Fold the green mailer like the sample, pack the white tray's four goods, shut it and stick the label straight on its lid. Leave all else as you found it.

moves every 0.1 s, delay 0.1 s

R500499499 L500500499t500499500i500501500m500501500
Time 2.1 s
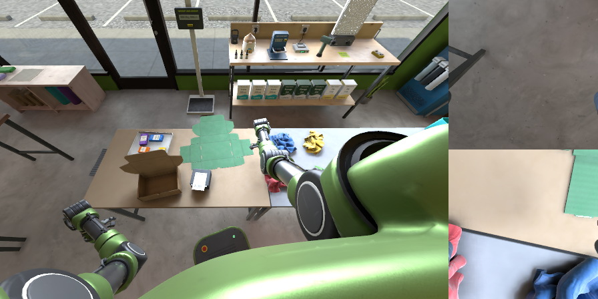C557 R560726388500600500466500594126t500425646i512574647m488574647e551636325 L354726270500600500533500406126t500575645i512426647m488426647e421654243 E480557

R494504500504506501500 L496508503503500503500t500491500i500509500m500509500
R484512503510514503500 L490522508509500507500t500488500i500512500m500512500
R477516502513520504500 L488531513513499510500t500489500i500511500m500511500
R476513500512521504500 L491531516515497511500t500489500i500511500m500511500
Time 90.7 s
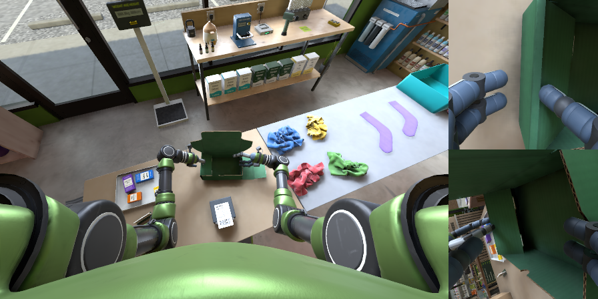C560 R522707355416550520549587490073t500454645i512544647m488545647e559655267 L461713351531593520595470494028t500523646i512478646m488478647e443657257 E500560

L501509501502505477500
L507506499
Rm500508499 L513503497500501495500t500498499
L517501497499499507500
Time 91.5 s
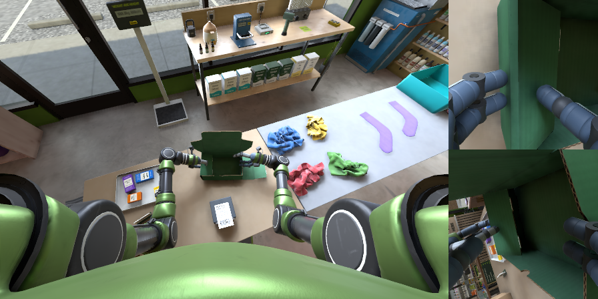C560 R522707354416550520549586490073t500454645i512544647m488544647e559655267 L468715350530593520595471494028t500522645i512477647m488478647e444657256 E500560

L507516502498495524500
L504522502499496519500
L503527501499497513500
L501531501499498508500i500501500
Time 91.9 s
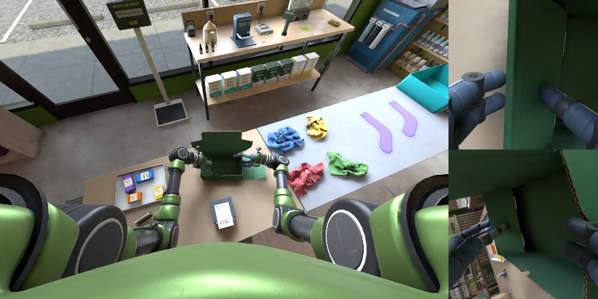C560 R522707355416550521549586490073t500454645i512544647m488544647e559655267 L469721351507598519600493499030t500524646i512477647m488477647e445657255 E500560

L500529501500499505500
L499520501
L499511501
hold
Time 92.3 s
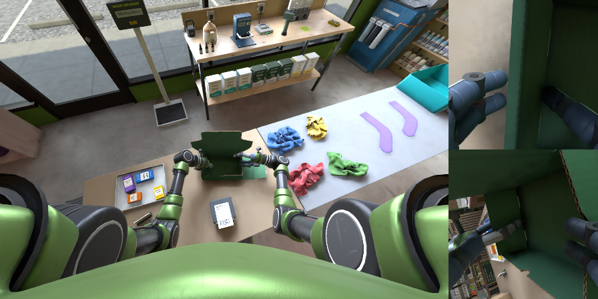C560 R522707354416550520549586490073t500454645i512544647m488544647e559655267 L469728350503598519600497500030t500524646i512478646m488477647e445657256 E500560

hold
hold
L500502501499500501500i500502500m500503500
Ri500533495m500508500 L499502501499500502500i500505500m500505500
L498502501m500505500
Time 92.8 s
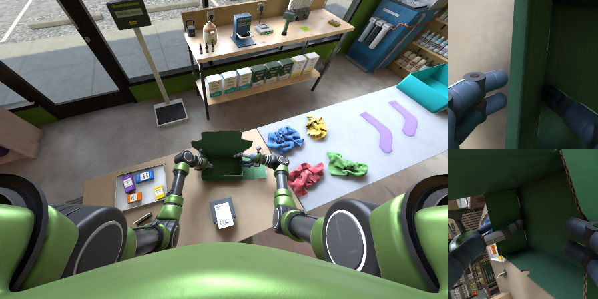C560 R522707354416550520549586490073t500454645i512544647m488544647e559655267 L469728350502598519600498500028t500524646i512479647m488479647e445657256 E500560

L497502501i500505500m500505500
L496501501i500505500m500505500
L495501501i500505500m500505500
L495501501i500505500m500505500
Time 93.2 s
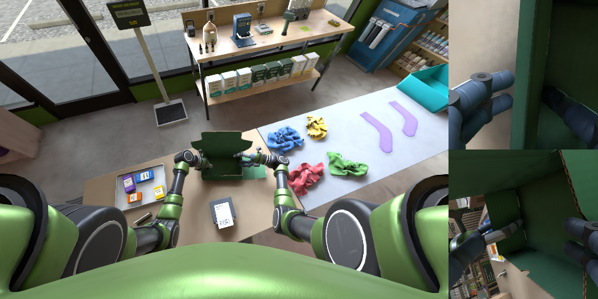C560 R522707354416550520549586490073t500454645i512544647m488544647e559655267 L468728350501598519600499500023t500525646i512484647m488484647e445657256 E500560

L496501501i500505500m500505500
Ri500534494 L497501501i500505500m500505500
L497501501i500505500m500505500
Li500505500m500506500
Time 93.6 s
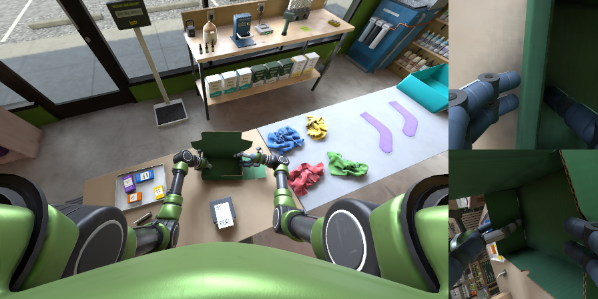C560 R522707354416550520549586490073t500454645i512544647m488544647e559655267 L467728350501598519600499500018t500526646i512490647m488490647e445657256 E500560

Li500505500m500506500
Lt500493498i500503498m500503498
Lt500483494i500509495m500509495
Ri500534493 Lt500474489i500515491m500515491
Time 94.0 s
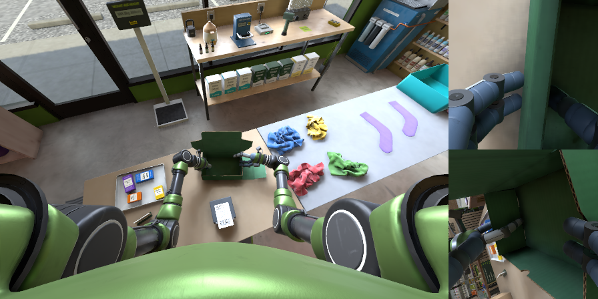C560 R522707354416550520549586490073t500454645i512544647m488544647e560655267 L466729350501598519600499500013t500524645i512494646m488494646e445657256 E500560

Lt500474489i500517492m500517491
Rm500508499 Lt500480491i500516492m500517491
Lm500516492
L502501501
L502502501
Rm500509499 L502504501
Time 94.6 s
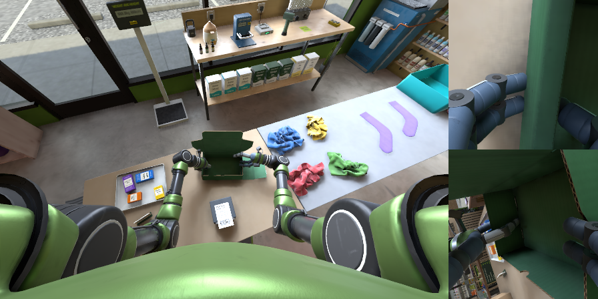C560 R522707354416550520549586490072t500454645i512544647m488544647e560655267 L466729351501598519600499500004t500517643i512496644m488496644e445657256 E500560

L502505501
L502506500
Ri500535493 L502506500
L502507500
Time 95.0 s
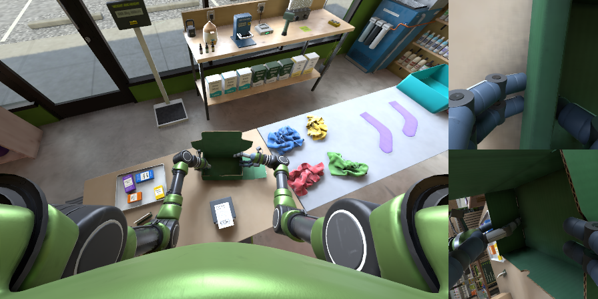C560 R522707354416550521549586490073t500454645i512544647m488544646e560655267 L466730351501598519600499500004t500517643i512496644m488496644e445657256 E500560

hold
Rm500509500
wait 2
L502504500t500487495i500510496m500511496
L502502500t500490497i500508498m500508497
Lt500493498i500506498m500507498
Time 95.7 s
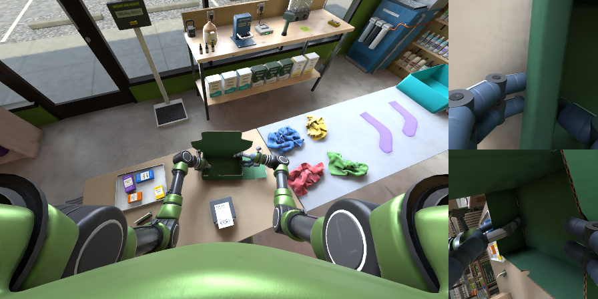C560 R522707355416550520549586490073t500454645i512544647m488544647e560655267 L466730351501598519600499500004t500517643i512496644m488496645e445657257 E500560

Lt500494498i500505498m500506498
L502503501500500500500t500495499i500505499m500505499
Lt500496499m500506498
Lt500497499m500505498
Li500505498
R498508498499500502500m500508499 Lt500498499i500504498
R499503499499500501500
R499495499500500500500i500534493 Lm500504499
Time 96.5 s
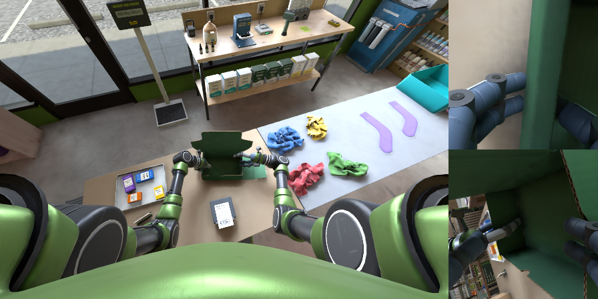C560 R522707355416550521550586490074t500454645i512545647m488545647e560655267 L466730351501598519600499500006t500518644i512495645m488496645e445657256 E500560

R499486499
R498480499i500519495m500504500 Li500503499m500503499
R498477498501499501500i500490502m500498500
R493480494502498498500i500473505m500494500
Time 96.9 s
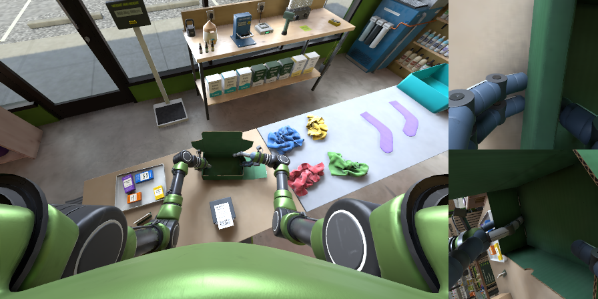C560 R521703353417551521550586490092t500454645i512576641m488552646e558656262 L466730350501598519600499500006t500519644i512496645m488496645e445657255 E500560

R487486489505496495500i500471505m500493500
R476492484508494490500i500480502
R465496480511491486500i500490501
R455498476514489482500
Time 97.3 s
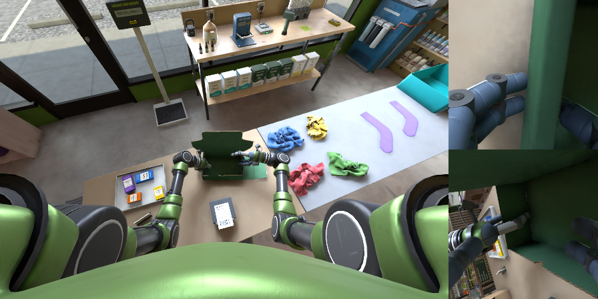C560 R517698350419556520556583497075t500454645i512547646m488545646e556657257 L466730350501598519600499500006t500519644i512496645m488496645e445657255 E500560

R449499471516488480500
R448498465517488480500
R450496460518489480500
R455494459517490481500
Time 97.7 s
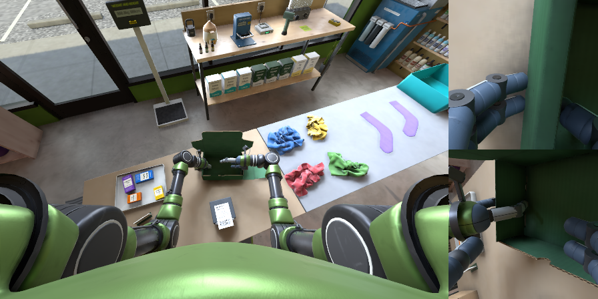C560 R502698341430569521572567518073t500454645i512544647m488545646e555657246 L466730350501598519600499500006t500519644i512496645m488496645e445657255 E500560

R461495462516491483500
R468497470514493485500 L500502498
R473501479512495487500
R477506489510497488500
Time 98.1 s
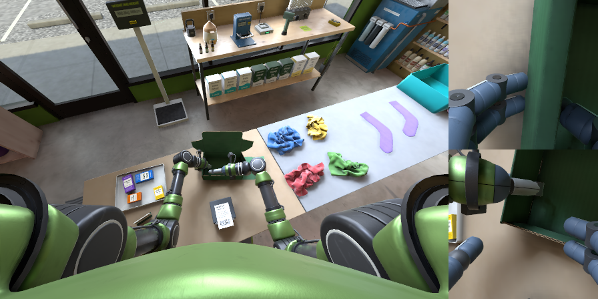C560 R489698331443577527581548535073t500454645i512544647m488545646e559656238 L466730350501598519600499500006t500519644i512496645m488496645e445657255 E500560

R479512498509498489500
R481518508508498489500
R481524517507499490500
R483526523506500491500
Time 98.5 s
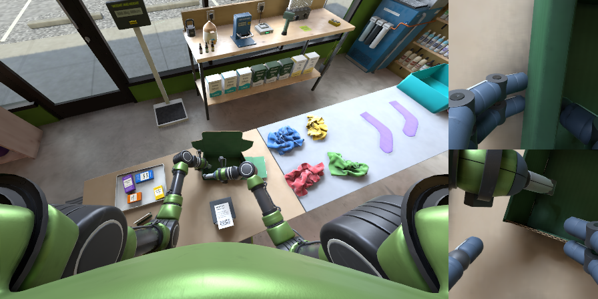C560 R483702331452581534585533541073t500454645i512544647m488545646e559657241 L466730350501598519600499500006t500519644i512496645m488496645e445657255 E500560

R485525524505500493500
R490519519504500495500
R494511511
hold
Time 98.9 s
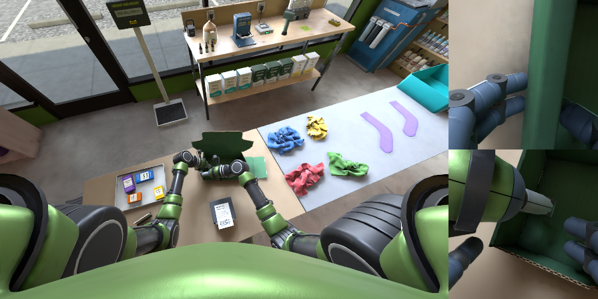C560 R479709337458583538587525542073t500454645i512544647m488545646e556657247 L466730350501598519600499500006t500519644i512496645m488496645e445657255 E500560

hold
hold
hold
R501502500
R502505500500500499500
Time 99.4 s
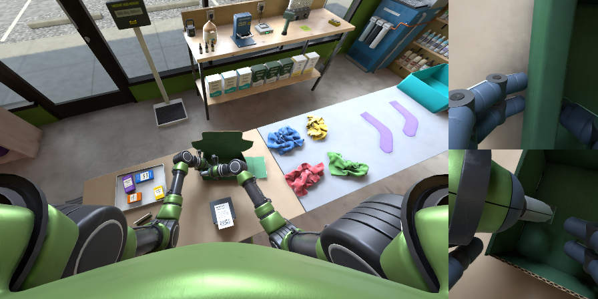C560 R478710339459583539587523543073t500454645i512544647m488545646e556657248 L466730350501598519600499500006t500519644i512496645m488496645e445657255 E500560

R502507501
R502508501
R502509501
R501509500
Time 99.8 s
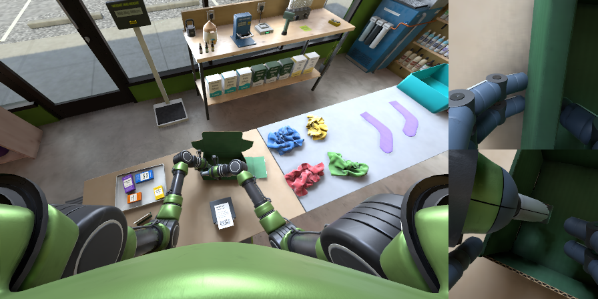C560 R479712339460583539588523543073t500454645i512544647m488545646e555657249 L466730350501598519600499500006t500519644i512496645m488496645e445657255 E500560

R501509499
R501508499
R501508499
R501509498
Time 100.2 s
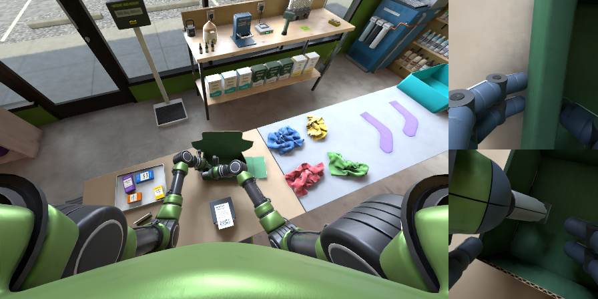C560 R479714339459583539587523543074t500453645i512544647m488545646e555657249 L466730350501598519600499500006t500519644i512496645m488496645e445657255 E500560

R501510498t500502501
R501512497t500503501
R502513497
R502514497t500505501
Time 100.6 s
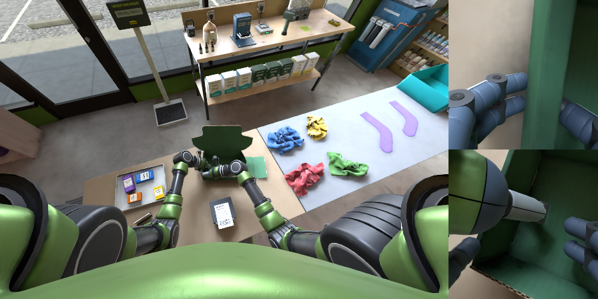C560 R479715340458582539587525543076t500451645i512544647m488545646e555657250 L466730350501598519600499500006t500519644i512496645m488496645e445657256 E500560

R502514497
Rt500507501
Rt500508501
Rt500509501
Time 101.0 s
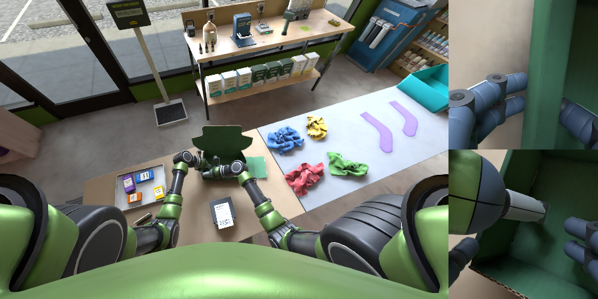C560 R479716340456581539587526542077t500451645i512544647m488545646e555657250 L466730351501598520600499500006t500519644i512496645m488496645e445657256 E500560

hold
Rt500510501
Rt500511502
hold
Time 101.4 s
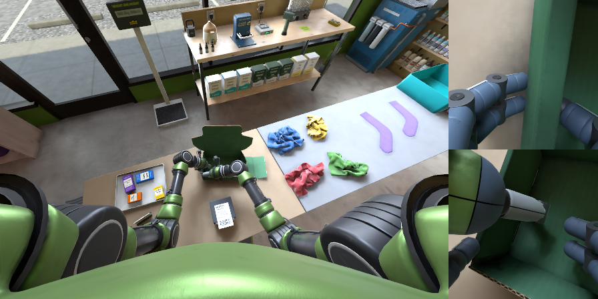C560 R479716340456581538587527542076t500451645i512544647m488545646e555657250 L466730351501598520600499500006t500519644i512496645m488496645e445657256 E500560

Rt500512502
Rt500512501
Rt500513501
hold
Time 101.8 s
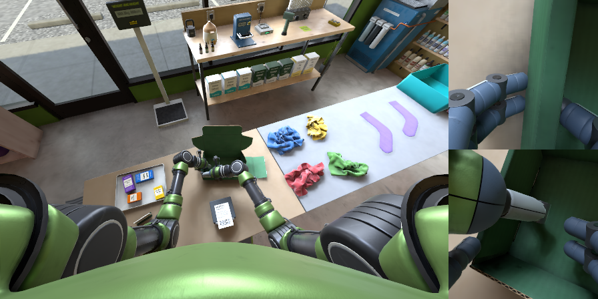C560 R479715340456581538586527543075t500452646i512544647m488545646e555657250 L466730351501598520600499500006t500519644i512496645m488496645e445657256 E500560

Rt500513501
Rt500513500 Lt500497500i500502500
Rt500514500 Lt500499500i500501500m500501500
Lt500501500i500499500m500499500
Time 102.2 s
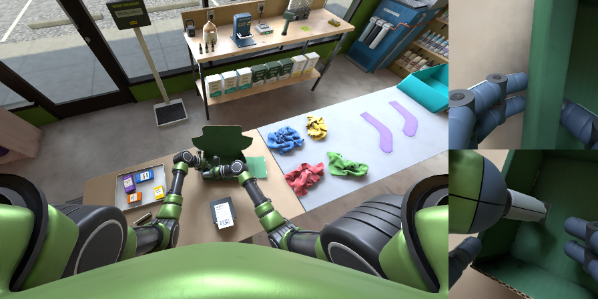C560 R479715340456581538586527543074t500453645i512544647m488545646e555657250 L466730351501598520600499500006t500520644i512496645m488496645e445657256 E500560

Lt500502500i500498500m500498500
Lt500503500i500496500m500496500
Rt500513500 Lt500504500i500495500m500495500
Lt500509501i500486501m500486501
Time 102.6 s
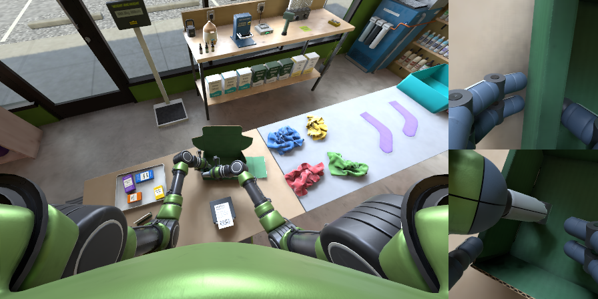C560 R479716340456581538586527543073t500454645i512544647m488545646e555657250 L466730350501598519600499500011t500521644i512493645m488493645e445657256 E500560

Rt500513501 Lt500511501i500486501m500486501
Lt500512501i500488501m500488501
Lt500510501i500493501m500493501
Lt500508502
